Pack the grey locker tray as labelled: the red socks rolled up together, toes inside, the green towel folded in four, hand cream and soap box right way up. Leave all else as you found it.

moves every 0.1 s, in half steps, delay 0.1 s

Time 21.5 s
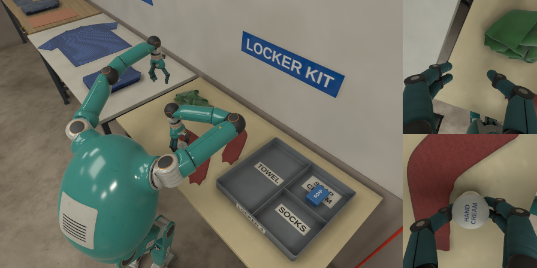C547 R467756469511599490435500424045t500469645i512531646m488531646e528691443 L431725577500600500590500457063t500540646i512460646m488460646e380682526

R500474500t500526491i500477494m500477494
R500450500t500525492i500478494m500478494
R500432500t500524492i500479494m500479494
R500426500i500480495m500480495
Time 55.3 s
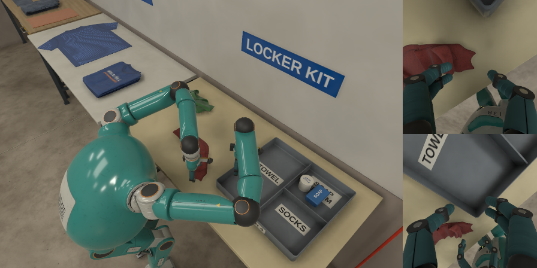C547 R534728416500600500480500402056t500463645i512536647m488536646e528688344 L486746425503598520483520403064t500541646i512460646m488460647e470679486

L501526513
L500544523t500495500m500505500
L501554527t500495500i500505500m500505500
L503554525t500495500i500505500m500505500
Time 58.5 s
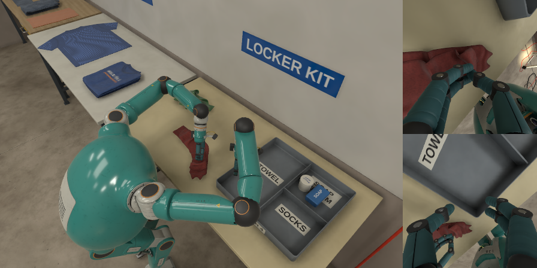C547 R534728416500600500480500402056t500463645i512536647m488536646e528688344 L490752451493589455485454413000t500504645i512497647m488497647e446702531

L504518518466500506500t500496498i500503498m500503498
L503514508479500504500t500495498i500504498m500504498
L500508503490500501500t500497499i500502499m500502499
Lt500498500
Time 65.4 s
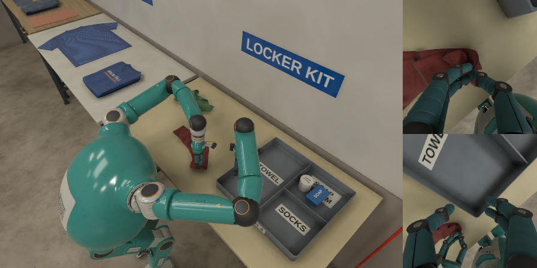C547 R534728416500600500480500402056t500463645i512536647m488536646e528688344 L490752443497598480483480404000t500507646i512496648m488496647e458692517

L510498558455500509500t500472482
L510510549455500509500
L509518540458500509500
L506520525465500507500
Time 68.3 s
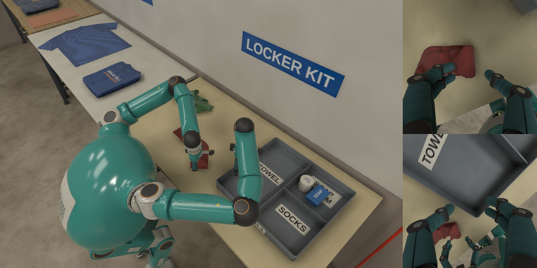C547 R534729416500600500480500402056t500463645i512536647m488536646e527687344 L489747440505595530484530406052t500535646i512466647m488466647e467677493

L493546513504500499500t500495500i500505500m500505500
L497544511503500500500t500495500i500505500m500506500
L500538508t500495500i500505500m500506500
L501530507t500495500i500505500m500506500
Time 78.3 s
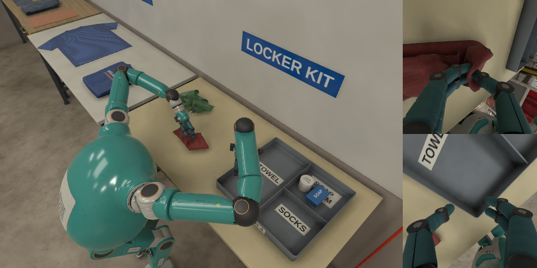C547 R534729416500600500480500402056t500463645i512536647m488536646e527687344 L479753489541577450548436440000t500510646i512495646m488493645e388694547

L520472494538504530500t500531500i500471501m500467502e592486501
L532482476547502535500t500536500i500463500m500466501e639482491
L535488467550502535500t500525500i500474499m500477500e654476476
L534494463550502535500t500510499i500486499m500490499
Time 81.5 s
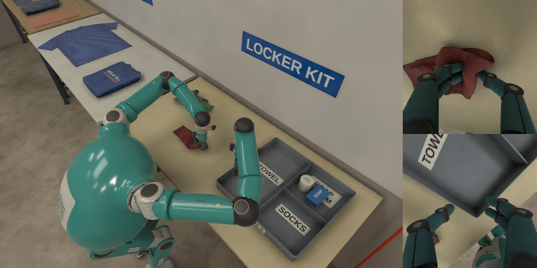C547 R534728416500600500480500402056t500463645i512536647m488536646e527687344 L489760480490597523540525412025t500522645i512480646m488479646e451690524

Lt500496500i500504500m500503501
Lt500496500i500504500m500503500
L497504503497500500500t500495500i500504500m500504500
L493490507486498494500t500495500i500504500
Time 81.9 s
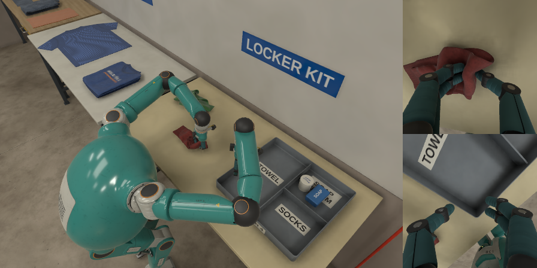C547 R534728416500600500480500402056t500463645i512536647m488536646e527687344 L489760480490597523540525412019t500518645i512483646m488481646e451690525

L487472513475494489500t500495500i500505500
L476456524465492482500t500495500i500505500m500503501
L466448534459490479500t500495500i500505500m500503501
L453456544456490479500t500495500i500505500m500504500
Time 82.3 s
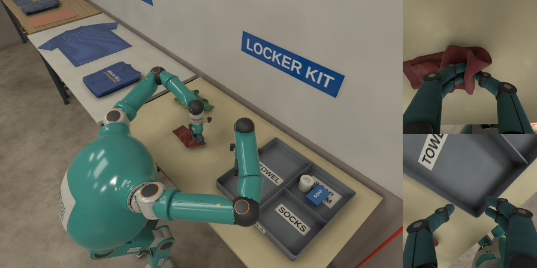C547 R534729416500600500480500402056t500463645i512536647m488536646e527687344 L486754483499600503546503411009t500513646i512488647m488484647e439689534

L448470550455490477500t500495500i500505500m500505500
L445486552456490476500t500494500i500505500m500506500
L445498550458490475500t500493499i500506499
L453512541458490475500t500497498i500507499m500506499
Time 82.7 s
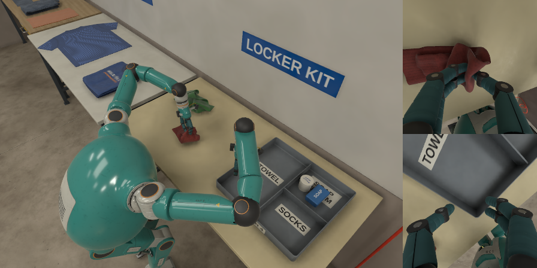C547 R534729416500600500480500402056t500463645i512536647m488536646e527687344 L475748493518594472549467420004t500510647i512490648m488488647e405691546

L465520533459490476500i500505499m500507499
L477522526467490479500t500497498i500503499m500508499
L487520516477492483500m500507499
L496512507487496490500t500496499m500508499
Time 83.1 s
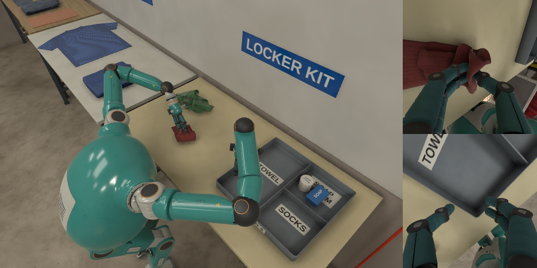C547 R534728416500600500480500402056t500463645i512536647m488536646e527687344 L468752499536579451546439436003t500512647i512491648m488492648e378690545

Lt500492496i500507497m500506497
L500500500t500481491i500516493m500514493
Lt500471484i500523489m500521488
Lt500469481i500524487m500524487
Lt500469481m500523487
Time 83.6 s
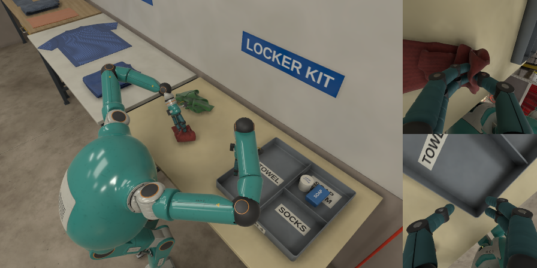C547 R534729416500600500480500402056t500463645i512536647m488536646e527687344 L468752499539576448545435439000t500511646i512494647m488495647e375689544

hold
L499484501503502503500
L496464504506506506500
L489458517
L482466530503502500500
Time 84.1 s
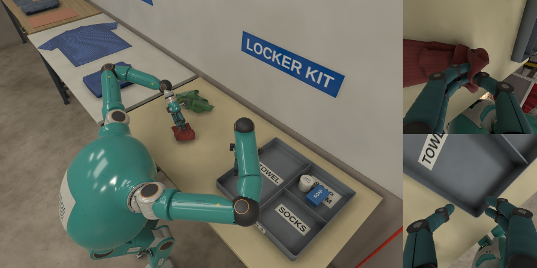C547 R534729416500600500480500402056t500463645i512536647m488536646e527687344 L467748500536578449545438436000t500511646i512494647m488495647e375689544

L477488540497502497500
L475510542492502494500
L475530542490500493500
L479538538490500493500
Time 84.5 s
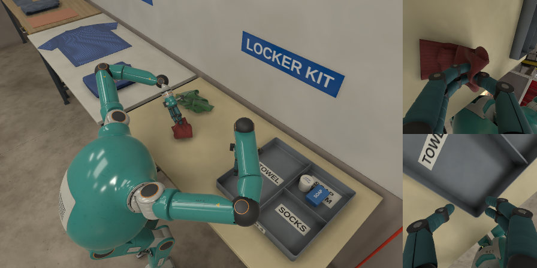C547 R534729416500600500480500402056t500463645i512536647m488536646e527687344 L462747508537576446543435438000t500511646i512494647m488495647e368686541

L483540531490500493500
L484538524492500494500
L492524514494500497500
hold
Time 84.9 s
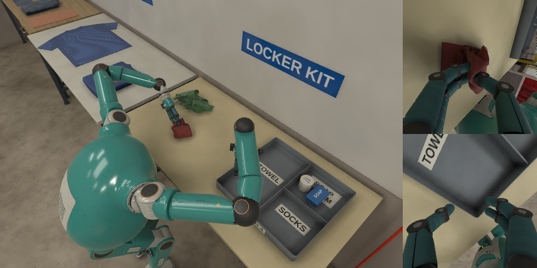C547 R534729416500600500480500402056t500463645i512536647m488536646e527687344 L458754514541570441540429442000t500511646i512494647m488495647e366686540

hold
hold
L500500500
Rt500492500i500509500m500509500 L493490510t500474484i500519490m500518490
Rt500483500i500517500m500517500 L483470531t500492494i500501497m500500497
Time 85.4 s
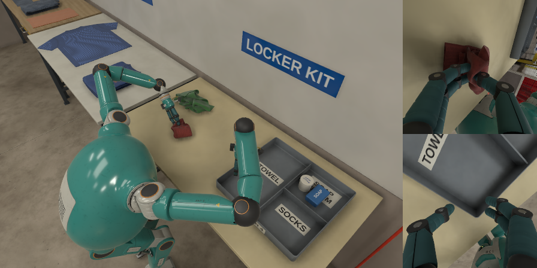C547 R534729416500600500480500402056t500463645i512536647m488536646e527687344 L458755515541570441540429442000t500511646i512494647m488495647e366686540

Rt500476500i500524500m500524500 L485452555511506503500t500515499i500481500m500480500
Rt500473500i500525500m500527500 L495444576527518507500t500523499i500478500m500478500
Rt500479500i500522499m500518500 L510448586540526511500t500526500i500473500m500472500
Rm500513500 L520456588547530513500t500515500i500484500m500484500
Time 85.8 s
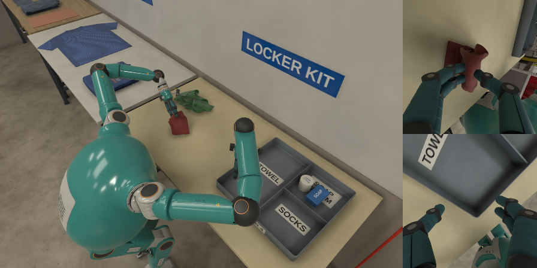C547 R534728416500600500480500402101t500440646i512558647m488559647e527687344 L455746526536576446538435434022t500521645i512481646m488482646e365685539

R494502508t500494499 L524460586548530514500t500505500i500493500m500492500
R483502520500496500500m500503500 L526460585550530515500e574510522
R468504538500490500500t500499500 L527462583551532514500t500499500
R452506560500484500500 L527460583551532514500
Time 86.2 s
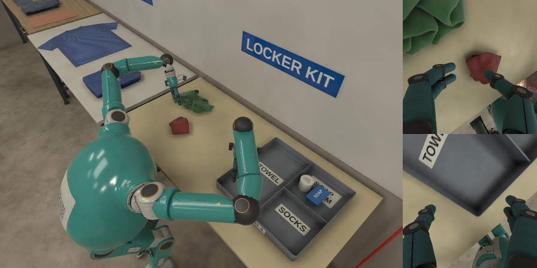C547 R532729418500600500481500402126t500427645i512572646m488572647e528687346 L459737545517593469526465410052t500535645i512467646m488467646e377688544

R441508574500482500500 L524464583551530514500
R437508581500482500500 L523466579548530514500
R434508581500482500500 L520472565540524511500
R434510581501480501500e497494591 L514480545530518507500
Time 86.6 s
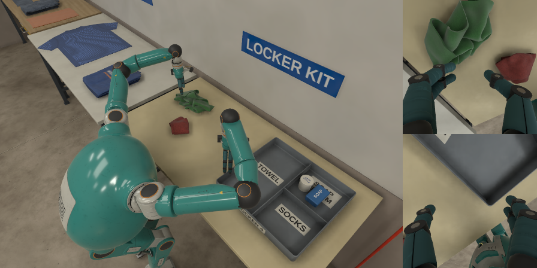C547 R520730433500600499494499400126t500427646i512572646m488572647e530688361 L464729563504600501505501400051t500535645i512467646m488467646e391688546

R434510581503480500500 L509490525518510504500
R432508582501480499500 L504496510
R432510582500480500500
R435508582501480501500
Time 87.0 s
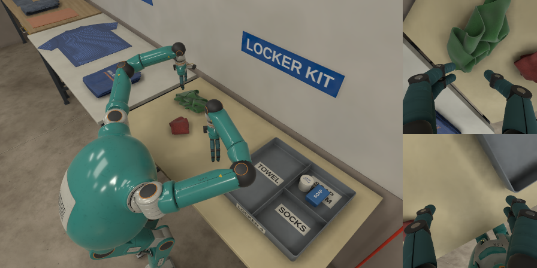C547 R506732450501600500509500400126t500427646i512572646m488572647e529687381 L466726570501599515497515401051t500535645i512467646m488467646e395687546

R437508581501480501500
R435508579500482500500
R432510579500482500500
R432510582503480500500
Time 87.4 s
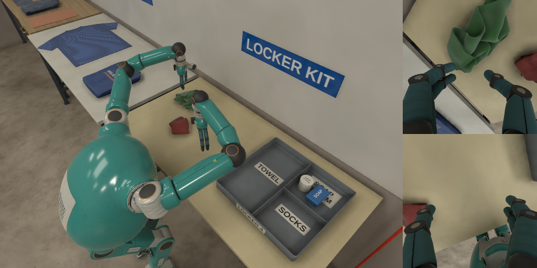C547 R492734468500600499523499403126t500427646i512572646m488572647e522688401 L466726570501599515497515401051t500535645i512467646m488467646e395687546

R434510581503480500500
R435508579501480501500
R434508581500480500500
R434510581500482500500
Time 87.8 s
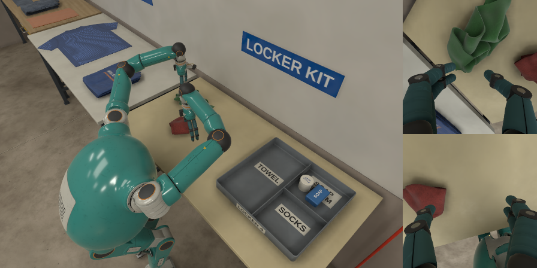C547 R477736486500600499537500407126t500427646i512572646m488572647e509688419 L466726570501599515497515401051t500535645i512467646m488467646e395687546

R438508574503482500500
R449506560503486500500
R465504544503490500500
R477504528501492501500
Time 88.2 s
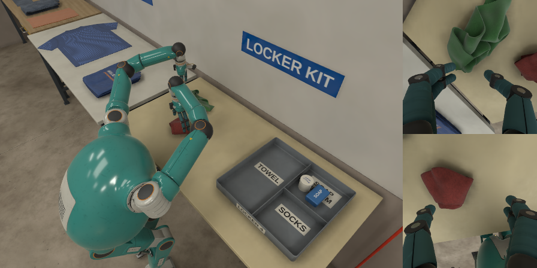C547 R464738501500600499549499413126t500427646i512572646m488572647e493689433 L466726570501599515497515401051t500535645i512467646m488467646e395687546

R489502514
hold
R499500501501500499500
hold
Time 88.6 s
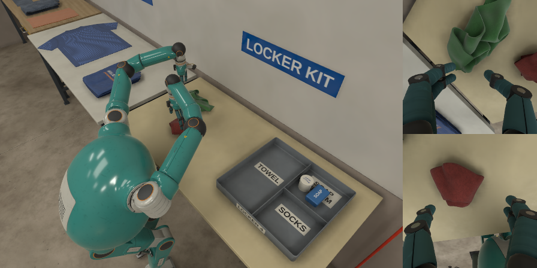C547 R461738505500600500552500415126t500427646i512572646m488572647e488689436 L466726570501599515497515401051t500535645i512467646m488467646e395687546

hold
R496520513500506500500
R492540525500512500500
R487556533500514500500
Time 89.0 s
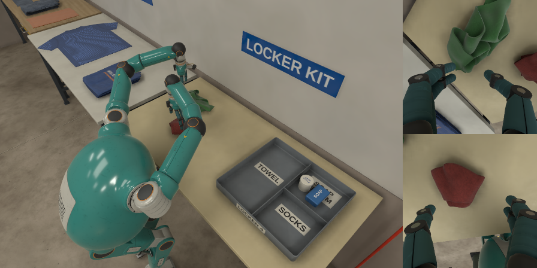C547 R460740506500600500551500414126t500427646i512572646m488572647e487690437 L466726570501599515497515401051t500535645i512467646m488467646e395687546

R489560531500514500500
R492552523500510500500
R494542514
R497538508500502500500
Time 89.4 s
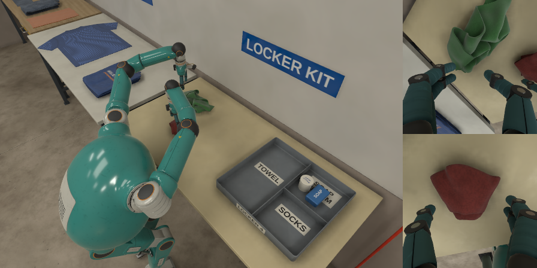C547 R458752512500600500542500409126t500427646i512572646m488572647e480697441 L466726570501599515497515401051t500535645i512467646m488467646e395687546

R500538503
R500536500
R500532500
R500520500
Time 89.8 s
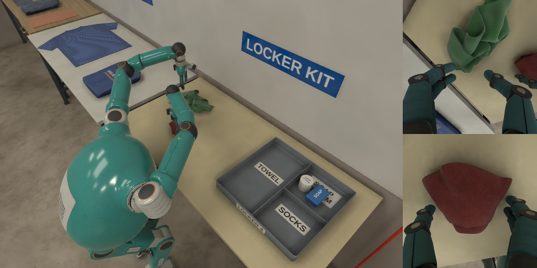C547 R458760513500600499542499409126t500427646i512572646m488572647e479701442 L466726570501599515497515401051t500535645i512467646m488467646e395687546

hold
hold
hold
R500498500t500508500i500491500m500492500
R500496500t500512500i500488500m500489500
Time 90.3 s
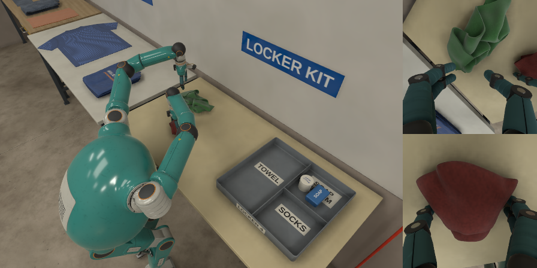C547 R458762513500600500542500409126t500427646i512572646m488571647e479703442 L466726570501599515497515401051t500535645i512467646m488467646e395687546

R500496500t500511500i500488500m500489500
Rt500508499i500489499m500490499
Rt500506500i500488500m500490500
Rt500506499i500488500m500490499
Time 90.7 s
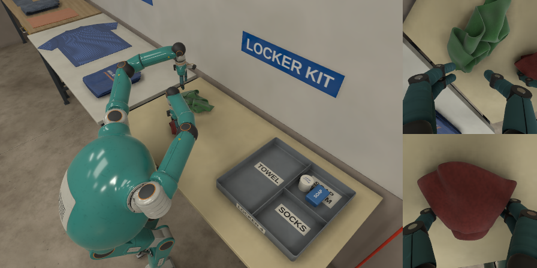C547 R458762513500600500542500409100t500440646i512556646m488557647e479702442 L466726570501599515497515401051t500535645i512467646m488467646e395687546

Rt500506500i500487501m500489500
Rt500507500i500488500m500489500
Rt500508500i500488500m500488500
Rt500509500i500488500m500488500
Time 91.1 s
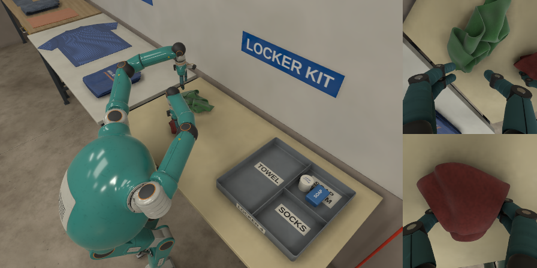C547 R458762513500600500542500409079t500447646i512542647m488545647e479702442 L466726570501599515497515401051t500535645i512467646m488467646e395687546

Rt500509500i500488500m500488500
Rt500509500i500495500m500489500
Rt500509500i500495500m500495500
Rt500511500i500496500m500495500
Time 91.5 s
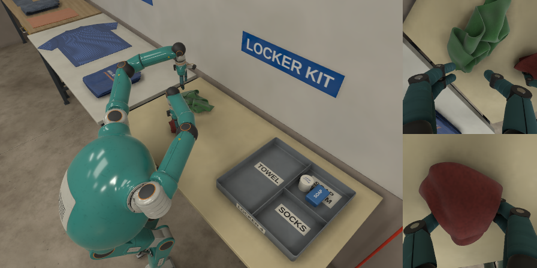C547 R458762513500600500542500409057t500457646i512532647m488532647e479702442 L466726570501599515497515401051t500535645i512467646m488467646e395687546

Rt500512500
Rt500505499i500495499m500494499
Rt500516496i500485496m500484496
Rt500524492i500477493m500477493
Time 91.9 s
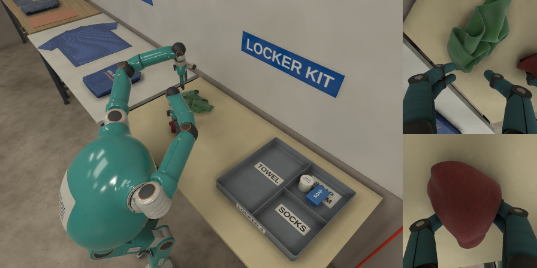C547 R458762513500600500542500409043t500467645i512528646m488527646e479702442 L466726570501599515497515401051t500535645i512467646m488467646e395687546

Rt500519494i500483495m500483495
R500496500t500508498i500491499m500491499
R500472500t500500501i500497501m500497501
R500440500t500498503i500499502m500499502
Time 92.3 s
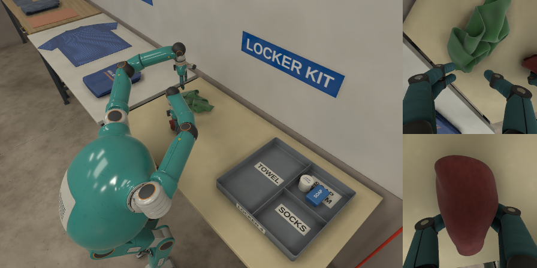C547 R458761513500600500542500409014t500482642i512514644m488513644e479702442 L466726570501599515497515401051t500535645i512467646m488467646e395687546

R503408497t500498502
R511390489t500499501i500499501m500499501
R535402465500498500500t500499501
R561432439500496500500i500499500m500499500 L500500500
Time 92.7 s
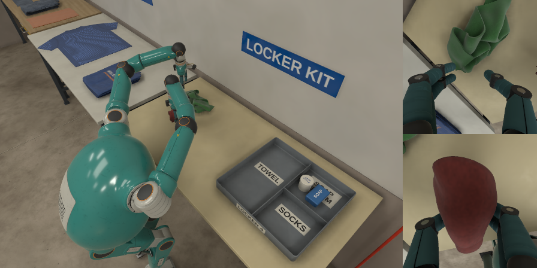C547 R460741511500600500542500409019t500478644i512515646m488514646e479692441 L466726570501599515497515401051t500535645i512467646m488467646e395687546

R582464421500496500500
R589488414500496500500
R592498411499496501500t500501500
R592500411499494501500t500499500m500500501
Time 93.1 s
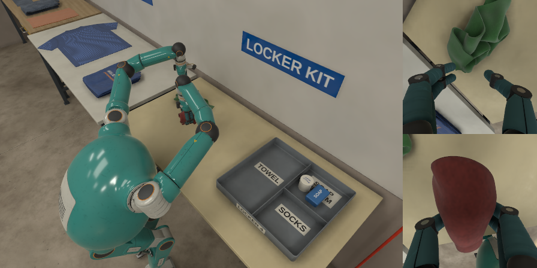C547 R477734495501600501544500410021t500476645i512515646m488514646e500687427 L466726570501599515497515401051t500535645i512467646m488467646e395687546

R590500409499494501500i500500501
R590500409499496499500
R592500411499496499500t500501500
R592498411499494501500
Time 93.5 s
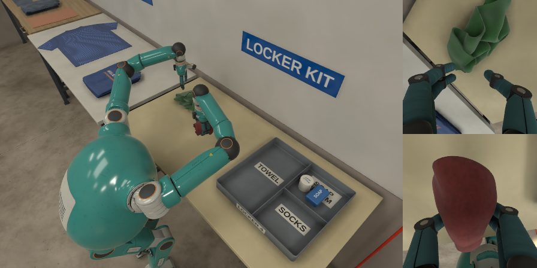C547 R497734475501600501548500412023t500475645i512515647m488515647e519689408 L466726570501599515497515401051t500535645i512467646m488467646e395687546

R590498409499494501500i500499499
R590498409499494499500
R590498409499496499500e525500404
R587500409499496499500e518500402 L499502499
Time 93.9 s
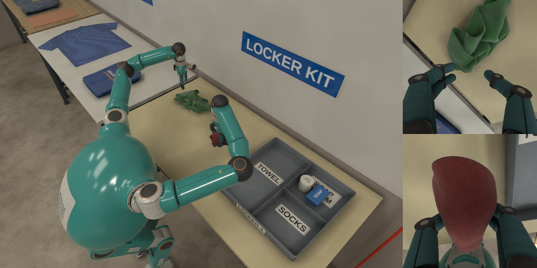C547 R516734455500600501551500414022t500475645i512515647m488515647e529691386 L466726570501599515497515401051t500535645i512467646m488467646e395687546

R580500405500494500500e513506402 L500504497503500500500
R579500401499494501500e505506404 L500504497506500500500
R576500398497496500500e497500401 L500504497508500500500
R572500397499496499500 L500506494
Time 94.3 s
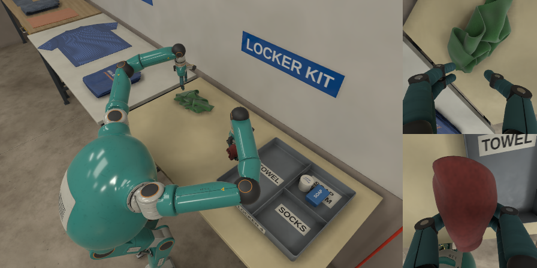C547 R534734435500600500555500416022t500475645i512515646m488515647e531692364 L466727570501598518497518402051t500535645i512467646m488467646e394687546

R572498397500494500500 L500504494506500500500
R572500397500494500500 L499506496508500500500
R573500395499496499500 L499506496508498500500
R572500397499496499500 L500506494507498499500
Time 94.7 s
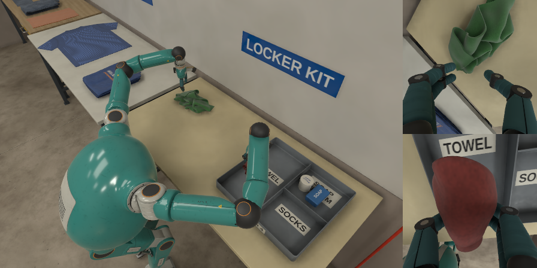C547 R550734412500600501558501418022t500475645i512515646m488515647e529692345 L466728569501597523497523403051t500535645i512467646m488467646e393688546

R570500398500494500500 L501506496506500500500
R568500404500494500500 L500506497506500500500
R544500439e486494472 L500504497
R514500480
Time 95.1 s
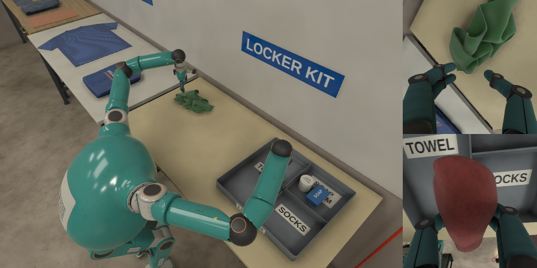C547 R564734391500600501561501420022t500475645i512515646m488515647e524693331 L466729568501596528497528404051t500535645i512467646m488467646e393688546

R500498500
hold
hold
hold
R506500494 L500500500
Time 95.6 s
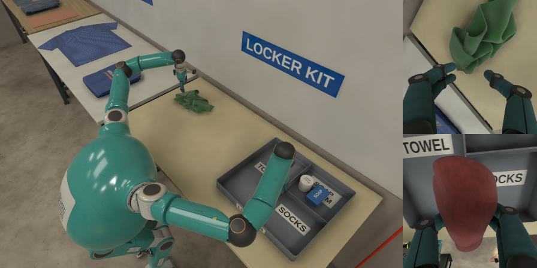C547 R565733390500600500561500421022t500475645i512515646m488515647e523692330 L466730568501596528497528404051t500535645i512467646m488467646e392687546

R530502459500498500500 L500504497503500500500
R556508421500496500500 L500506494508500500500
R558524416500496500500 L500508492511500500500
R545542435 L500510492513500499500
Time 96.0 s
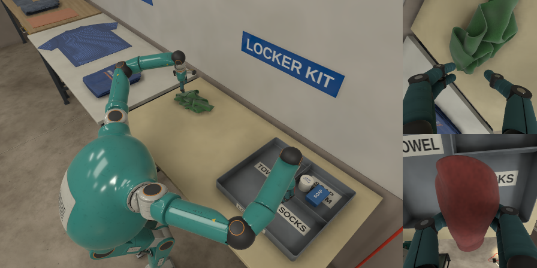C547 R571734382500600500562500421022t500475645i512515646m488515647e522692328 L466730567501595530497530405051t500535645i512467646m488467646e392687546

R530558459499498499500 L500512492513498499500
R520564474 L501512493513498499500
R513568484 L500512492514498500500
R511568489 L500512492513500501500
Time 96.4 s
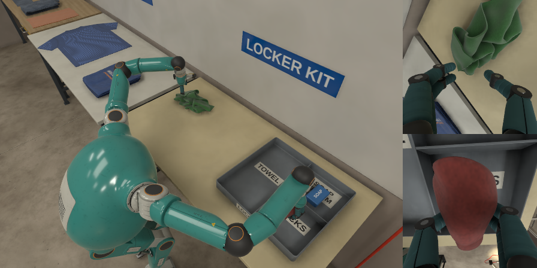C547 R579745371500600500563500422022t500475645i512515646m488515647e521696325 L466732566501592539498539408051t500535645i512467646m488467646e391688546

R507562493 L500510492511500500500
R506550494 L500508494508498500500
R501526496 L500504497506500500500
R501508499
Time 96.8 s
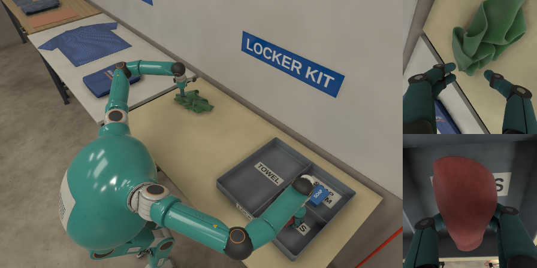C547 R580759369500600500563500423022t500475645i512515646m488515647e521700324 L466734564501588547499547412051t500535645i512467646m488467646e392688546

R500500500 L500500500500500500500
hold
hold
L500500500
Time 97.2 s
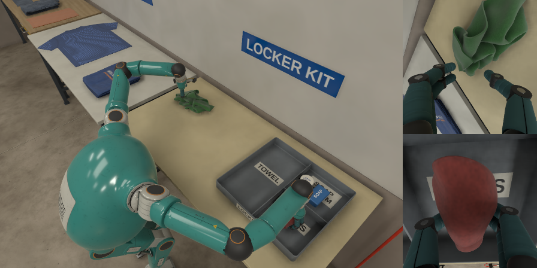C547 R580760369500600500563500422022t500475645i512515646m488515647e521700324 L466735564501588548499548412051t500535645i512467646m488467646e392688546

Rt500499500i500501500m500500499 L500508503t500495500i500505500m500505500
Rt500490501i500512502m500512501 L499528510
Rt500476501i500530502m500530501 L499544518i500505500
Rt500471500i500536500m500538500 L499548518t500496500i500505500m500505500
Rt500477499i500530498m500531498 L500546517t500499500i500501500m500501500
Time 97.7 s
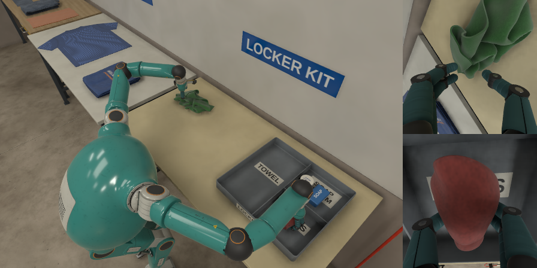C547 R580760369500600500563500422042t500466647i512526648m488525648e521700324 L466740566501588548499548412043t500530645i512471647m488471646e391690547

L500540517t500492498i500506499m500506499
Rm500507499 L500530520t500497500i500502500m500502500
L500516525t500493499i500506499m500506499
L501506524t500502501i500499500m500500501
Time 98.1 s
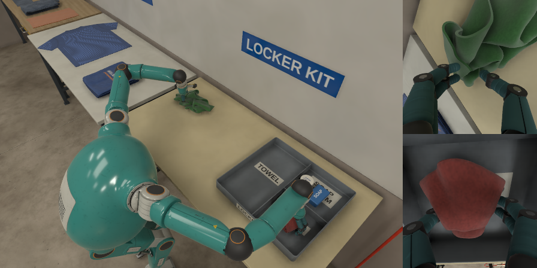C547 R580760369500600500563500422093t500444646i512554647m488555647e521700324 L466748570501588548499548412033t500525644i512476646m488475646e391692547

L501500516t500502501
Li500498501
Lm500499500
hold
